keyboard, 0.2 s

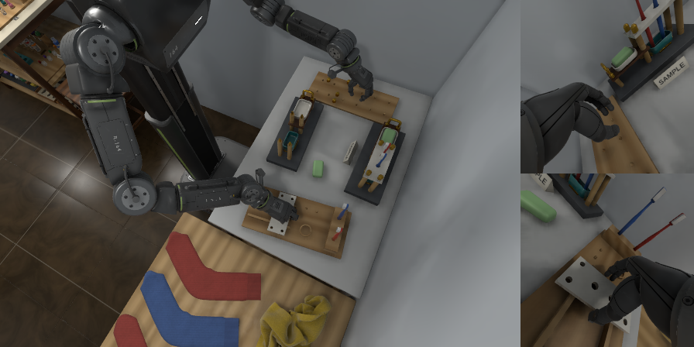R 1 942 264, 0 100 0, 94 0 -34, 65, tips 13 1 104, 20 78 105, 5 78 105, -8 34 56, -18 33 50. L 277 857 659, 0 100 0, -88 0 47, 24, tips 12 -21 104, 20 -58 105, 6 -58 106, -8 -34 56, -18 -33 50. Base. Camera 978, -7 92 40, 100 8 0

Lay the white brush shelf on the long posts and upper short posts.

R> f1
